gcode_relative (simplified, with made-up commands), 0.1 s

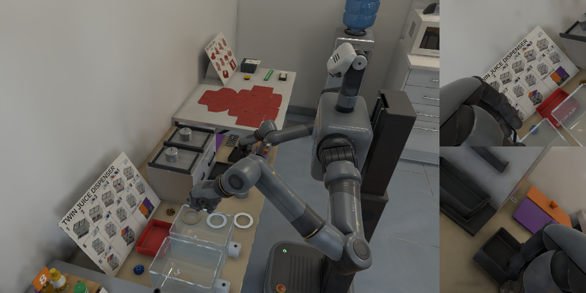R 443 -310 27, 7 0 -100, 100 -3 7, 0, tips 17 40 124, 24 56 124, 6 53 125, -13 40 65. L 451 429 376, 8 -1 -100, -98 18 -9, 17, tips 17 -30 123, 25 -64 124, 6 -63 125, -13 -40 66. Base. Camera 246 1094 1115, 19 -79 -59, -97 -24 1

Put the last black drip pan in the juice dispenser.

T1 G91 G1 X0.1 Y0.9 Z6.9
T1 M100 (thumb) 0.2 -1.4 0.7
T1 M100 (index) 0.1 -1.0 -0.3
T1 M100 (ring) 0.0 0.0 -1.2
